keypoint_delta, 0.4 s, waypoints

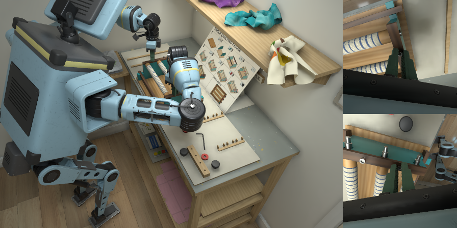R 44 843 979, -1 100 0, -62 0 -78, 9. L -78 842 1252, 0 100 0, 8 0 100, 8. Base. Camera 992, 2 71 70, 100 -3 0

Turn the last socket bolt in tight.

R500498500507500509493500491 L500499500501500512499500488 B500500500
